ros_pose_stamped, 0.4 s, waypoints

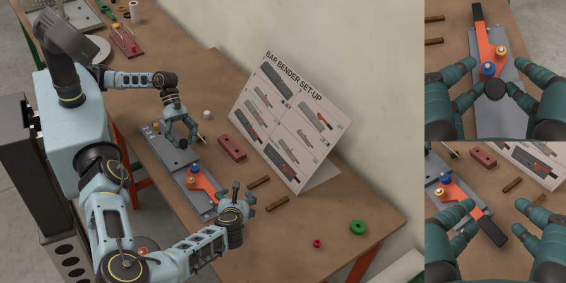R 407 -263 164, 43 70 -57, 85 -53 0, 47, tips 19 -32 131, 19 31 131, -19 30 131, -19 -31 131. L 352 35 131, -1 -81 -59, -100 1 -1, 45, tips 19 31 131, 19 -31 131, -19 -19 130, -19 20 130. Base. Camera 84 -869 1145, 26 63 -73, 93 -38 0
right_pose: {position: {x: 0.4067, y: -0.2633, z: 0.1639}, orientation: {x: -0.774, y: -0.431, z: -0.404, w: 0.227}}
right_gripper: {position: 0.0469}
right_thumb: {thumb_x: 0.0186, thumb_y: -0.0317, thumb_z: 0.1313}
right_index: {index_x: 0.0186, index_y: 0.0313, index_z: 0.1312}
right_middle: {middle_x: -0.0186, middle_y: 0.0302, middle_z: 0.1305}
right_ring: {ring_x: -0.0186, ring_y: -0.0306, ring_z: 0.1306}
left_pose: {position: {x: 0.3520, y: 0.0355, z: 0.1308}, orientation: {x: 0.624, y: -0.635, z: 0.323, w: 0.321}}
left_gripper: {position: 0.0452}
left_thumb: {thumb_x: 0.0185, thumb_y: 0.0307, thumb_z: 0.1314}
left_index: {index_x: 0.0186, index_y: -0.0307, index_z: 0.1312}
left_middle: {middle_x: -0.0186, middle_y: -0.0195, middle_z: 0.1303}
left_ring: {ring_x: -0.0186, ring_y: 0.0196, ring_z: 0.1300}
base: {forward: 0.0000, left: 0.0000, turn_left: 0.000}

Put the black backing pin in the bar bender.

right_pose: {position: {x: 0.4066, y: -0.2634, z: 0.1638}, orientation: {x: -0.774, y: -0.431, z: -0.404, w: 0.227}}
right_gripper: {position: 0.0467}
right_thumb: {thumb_x: 0.0186, thumb_y: -0.0315, thumb_z: 0.1313}
right_index: {index_x: 0.0186, index_y: 0.0316, index_z: 0.1311}
right_middle: {middle_x: -0.0186, middle_y: 0.0301, middle_z: 0.1305}
right_ring: {ring_x: -0.0186, ring_y: -0.0305, ring_z: 0.1306}
left_pose: {position: {x: 0.3171, y: 0.0286, z: 0.0916}, orientation: {x: 0.582, y: -0.673, z: 0.298, w: 0.346}}
left_gripper: {position: 0.0450}
left_thumb: {thumb_x: 0.0185, thumb_y: 0.0310, thumb_z: 0.1314}
left_middle: {middle_x: -0.0186, middle_y: -0.0020, middle_z: 0.1233}
left_ring: {ring_x: -0.0186, ring_y: 0.0020, ring_z: 0.1229}
